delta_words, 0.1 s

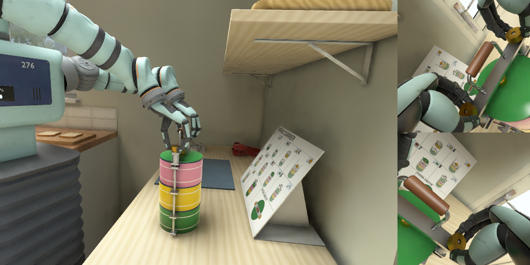R -54 143 545, 0 100 0, 96 0 -29, 17, tips 11 25 104, 20 56 105, 5 53 105. L -33 144 689, 0 100 0, -91 0 42, 17, tips 15 -24 104, 20 -53 105, 5 -55 105. Base. Camera 1259, 1 19 98, 100 -4 0

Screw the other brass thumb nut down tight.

R right 0 ccw 5 close 13t499500500i500500499m500501500 L right 0 ccw 5 close 13t501501500i500499500m500501500 B500500500
